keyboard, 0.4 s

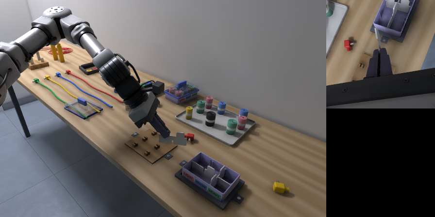R 10 392 525, 60 79 -11, -17 0 -98, 2. Base. Camera 499, 1 51 86, 100 -1 0

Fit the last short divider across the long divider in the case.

> d34 f4 s23 q16 x2
